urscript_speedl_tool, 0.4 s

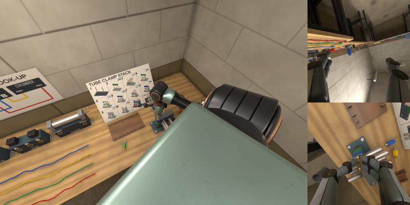R 27 689 395, 1 100 0, -2 0 100, 7, tips 0 -14 146, 12 9 146, -12 11 146. L -525 691 -270, -95 29 -10, 1 -30 -95, 126, tips 0 75 145, 12 -74 147, -12 -74 147. Base. Head -47 54. Camera 824, 0 81 59, 100 0 0

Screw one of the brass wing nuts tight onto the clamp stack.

speedl(in_tool([0.036, 0.040, -0.004, -0.01, 0.00, -0.10]), a=5) # right
rq_move(203) # right
set_thumb([0.000, -0.035, -0.001]) # right
set_index([0.000, 0.032, -0.001]) # right
set_middle([0.000, 0.032, 0.000]) # right
speedl(in_tool([0.000, 0.000, 0.000, 0.00, 0.00, 0.00]), a=5) # left
rq_move(0) # left
set_thumb([0.000, 0.000, 0.000]) # left
set_index([0.000, 0.000, 0.000]) # left
set_middle([0.000, 0.000, 0.000]) # left
set_base([0.000, 0.000, 0.000])
set_head([0.00, 0.00])
